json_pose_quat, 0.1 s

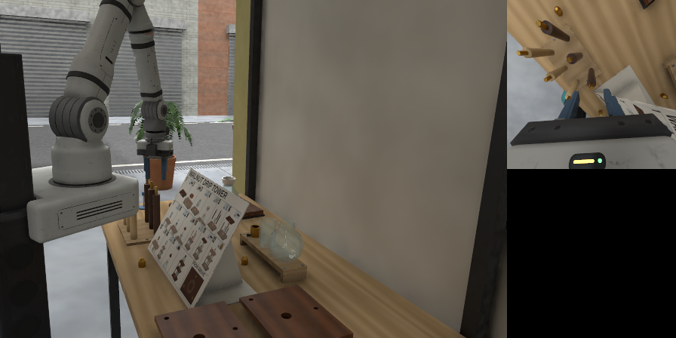R 382 87 946, 0 0 -100, 50 -87 0, 46. Base. Camera -542 -984 1293, 79 57 -22, 59 -81 3
{"arm": {"position": [0.382, 0.087, 0.946], "rotation": [0.002, 0.966, 0.259, -0.002], "gripper": 0.046}, "base": [0.000, 0.000, 0.000]}

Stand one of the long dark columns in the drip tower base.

{"arm": {"position": [0.383, 0.087, 0.938]}}
